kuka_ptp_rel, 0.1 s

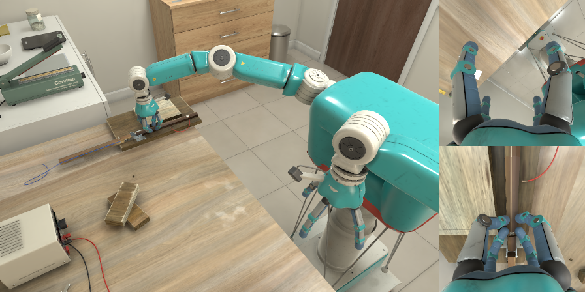R joints 100 68 -119 39 -51 83 117, 550 -595 39, -7 0 -100, 70 71 -5, 18, tips 0 -14 121, 17 0 124, 0 17 123, -17 0 122. L joints 124 58 -76 99 -57 100 -19, 419 149 255, 0 1 -100, 0 -100 -1, 126, tips 0 73 123, 73 0 123, 0 -73 123, -73 0 123. Torso joints 246. Camera 805 364 797, -37 -64 -67, -86 51 -1

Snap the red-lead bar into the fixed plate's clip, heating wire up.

R: GRIP(3.0)
